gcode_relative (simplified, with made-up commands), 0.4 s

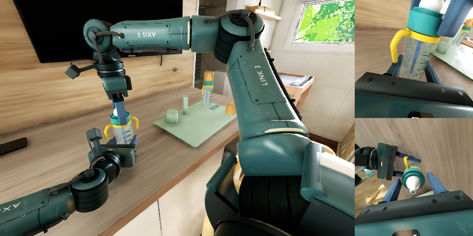R 469 -236 140, 0 1 -100, 95 -31 0, 68. L 471 -238 48, 67 -73 -16, -74 -68 -1, 55. Base. Head -49 29. Camera 89 -68 336, 58 -66 -48, -75 -66 0

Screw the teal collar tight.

T1 G91 G1 X-0.4 Y0.1 Z18.1
T2 G91 G1 X0.0 Y0.0 Z0.0 A0.0 B0.0 C0.0 S41.4
